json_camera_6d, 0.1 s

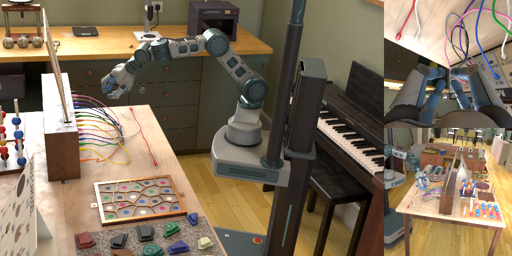R -349 -155 1954, -62 53 58, -77 -26 -59, 23, tips 0 -21 158, 21 0 157, 0 21 157, -20 0 157. Base. Camera 925, 7 -89 -45
{"arm": {"position": [-0.349, -0.155, 1.954], "rotation": [0.160, 0.808, -0.567, -0.765, -0.262, -0.588], "gripper": 0.023, "thumb": [0.000, -0.021, 0.158], "index": [0.021, 0.000, 0.157], "middle": [0.000, 0.021, 0.157], "ring": [-0.020, 0.000, 0.157]}, "base": [0.000, 0.000, 0.000]}

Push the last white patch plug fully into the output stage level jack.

{"arm": {"position": [-0.340, -0.156, 1.976], "rotation": [0.033, 0.792, -0.610, -0.837, -0.312, -0.450], "gripper": 0.023, "thumb": [0.000, -0.021, 0.157], "index": [0.021, 0.000, 0.158], "middle": [0.000, 0.021, 0.157], "ring": [-0.021, 0.000, 0.157]}, "base": [0.000, 0.000, 0.001]}
